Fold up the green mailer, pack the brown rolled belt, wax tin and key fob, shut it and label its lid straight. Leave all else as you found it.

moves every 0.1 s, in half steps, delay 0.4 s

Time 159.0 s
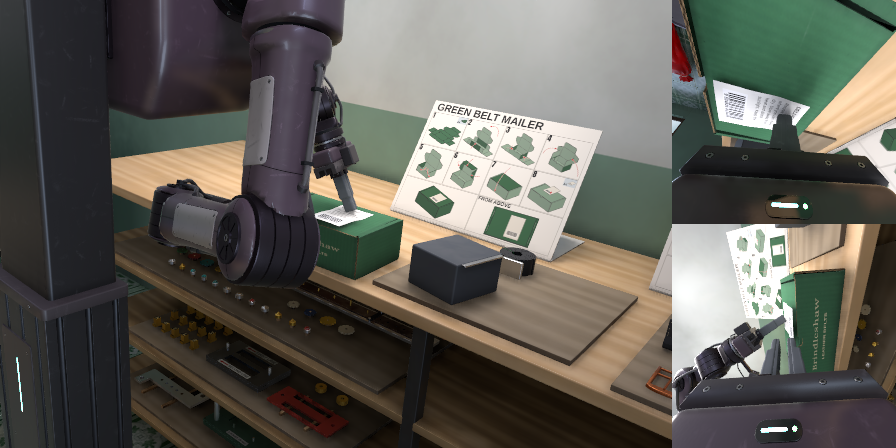C521 R495599524561517577489598486010e488570409 L518606553539590483540500592000e418535578

R500500498
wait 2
L495490492500498500525
L487476483
L474476466500500500500
R498498496 L463488453
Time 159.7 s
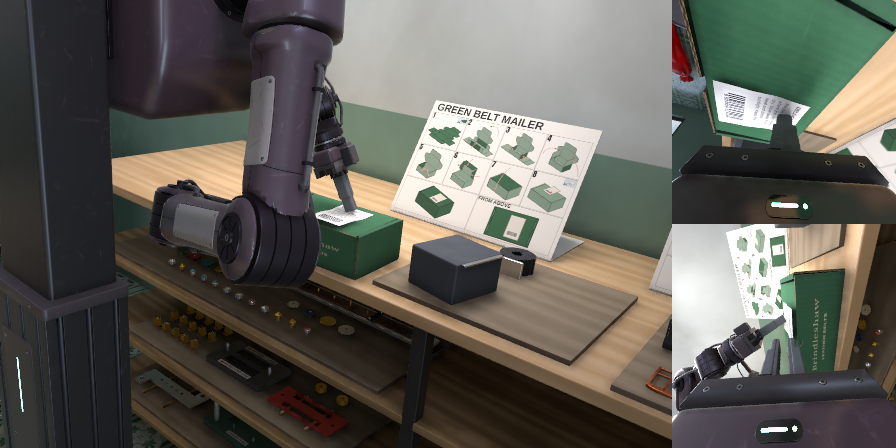C521 R495600524561517577489599487010e488570409 L518606553539591483540500592000e418535578

L467502458
L480512475
L491520487
L496524494
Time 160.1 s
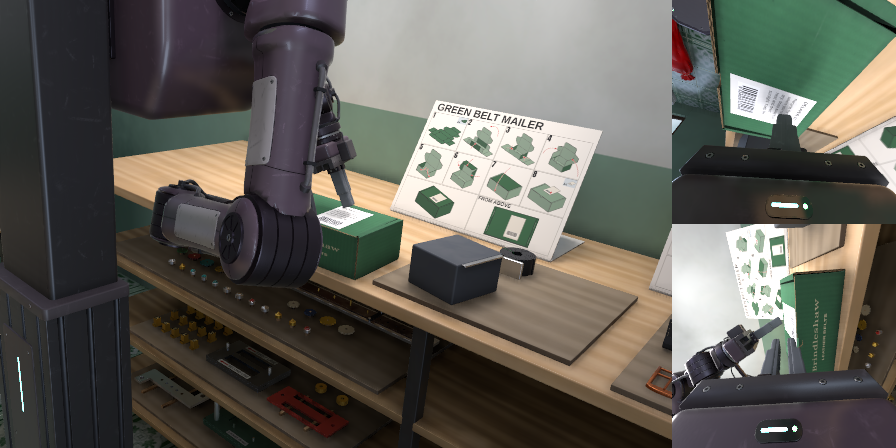C521 R495600525561517577489598487010e488570409 L515603550539591483539500592000e416534578

L498516496
hold
hold
hold
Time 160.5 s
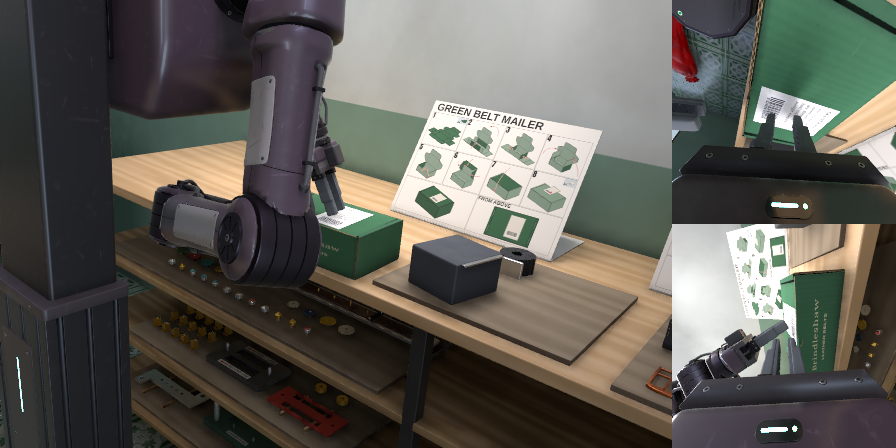C521 R495600524561517577489598487010e488570408 L510606543539591484539500592025e413536577

R513492481500500500540 L498478498500500502520
R525484460500500500540 L496452496500500502540
R529480452500500500540 L482440493500500500540
R527482452500500500540 L455446487500502500540
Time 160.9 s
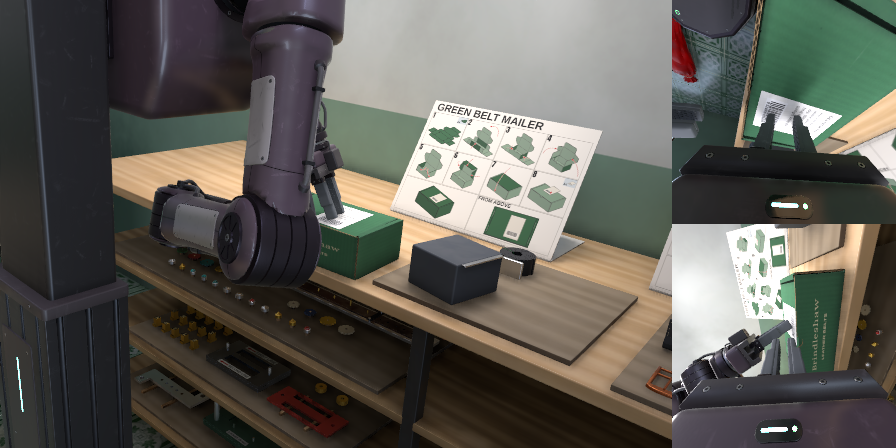C521 R495600524561517577489598487010e488570409 L510607543540590484539499592025e412537577

R525482452500500500540 L431446485500500500540
R527480454500500498540e523470458 L413446482500500500540e435468513
R527482454500500498540e515466455 L401448479500500500540e421462511
R525484458502500500540e517468461 L395448477498500500530
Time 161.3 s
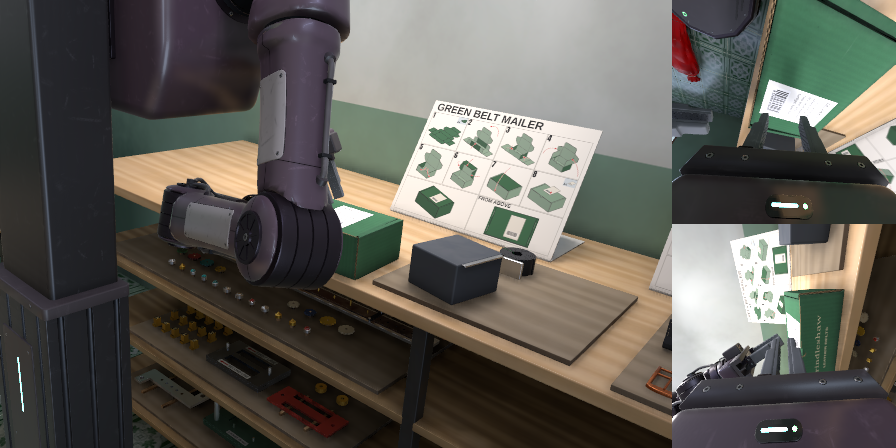C521 R501597517561518577489598486015e493567402 L507597542539591484539500592050e412534579

R516488473502502500540e513482481 L395448477
R507496490500502500540e504496496 L405452477
R500500498500500500540 L443472486500502502500
R500500500500500500536 L480490495
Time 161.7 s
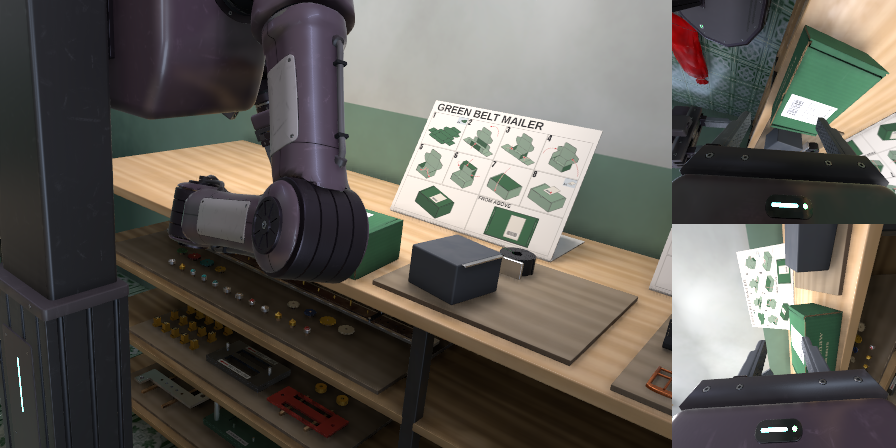C521 R507593507561518577489598486050e499560393 L488586539539591484539499592102e397528581

hold
hold
hold
hold
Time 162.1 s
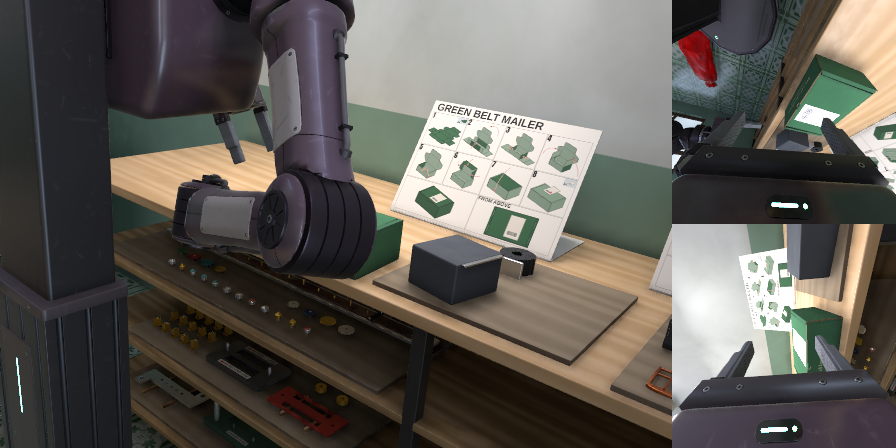C521 R508592504561517577489598487090e500558390 L471578535539591484540499592110e380520580

hold
hold
L502500498
hold
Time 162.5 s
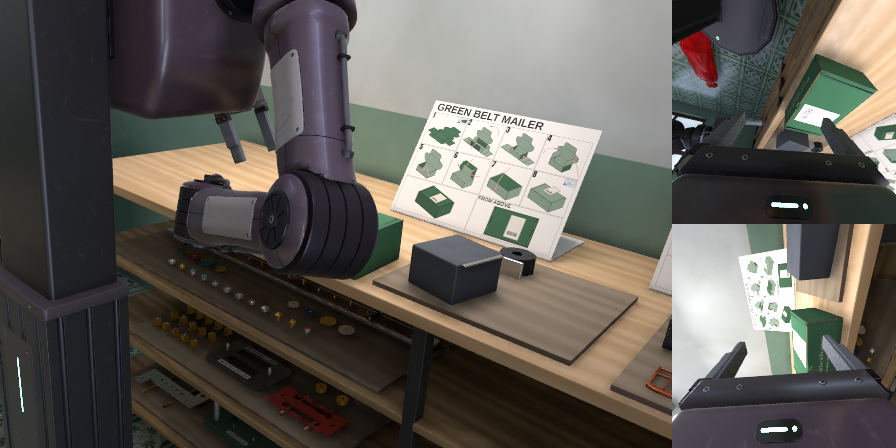C521 R508592505561518577489598486110e500558390 L472578535539591483540500592110e380519580

hold
hold
hold
hold
